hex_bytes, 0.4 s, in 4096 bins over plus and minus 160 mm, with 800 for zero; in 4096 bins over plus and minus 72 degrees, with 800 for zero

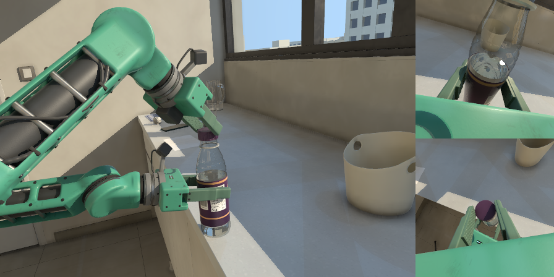R -9 144 557, 44 71 55, 78 0 -63, 39. L 9 272 557, 94 17 28, 29 0 -96, 58. Base. Camera 380, -2 28 96, 100 8 0

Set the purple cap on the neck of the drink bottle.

7CC81A830800800800BC380080080080080080086F800800800
